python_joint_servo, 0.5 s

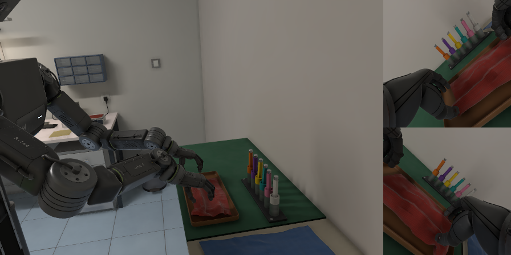R joints 53 25 -80 81 8 -56 76, 614 -75 60, 21 1 -98, 98 2 21, 40, tips 13 13 105, 18 66 105, 3 66 105, -10 66 102, -24 67 92. L joints 26 13 -35 84 -5 -57 40, 611 106 61, 22 1 -98, -98 -2 -22, 40, tips 13 -12 104, 18 -65 105, 3 -66 105, -11 -67 102, -23 -68 92. Torso joints 851. Base. Camera 515 -824 564, 10 94 -32, 99 -13 -7
right.servo_j([0.917, 0.431, -1.404, 1.412, 0.147, -0.984, 1.328])
right.gripper.move(0.040)
right.move_thumb(0.013, 0.013, 0.105)
right.move_index(0.018, 0.066, 0.105)
right.move_middle(0.003, 0.066, 0.105)
right.move_ring(-0.010, 0.066, 0.102)
right.move_little(-0.024, 0.067, 0.092)
left.servo_j([0.449, 0.226, -0.611, 1.459, -0.090, -1.003, 0.703])
left.gripper.move(0.040)
left.move_thumb(0.013, -0.012, 0.104)
left.move_index(0.018, -0.065, 0.105)
left.move_middle(0.003, -0.066, 0.105)
left.move_ring(-0.011, -0.067, 0.102)
left.move_little(-0.023, -0.068, 0.092)
torso.move(0.851)
base.move(0.000, 0.000, 0.000)

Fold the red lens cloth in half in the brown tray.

right.servo_j([0.905, 0.371, -1.407, 1.263, 0.263, -0.921, 1.249])
right.move_little(-0.023, 0.067, 0.092)
left.servo_j([0.484, 0.187, -0.617, 1.319, -0.017, -0.999, 0.664])
left.move_middle(0.003, -0.065, 0.105)
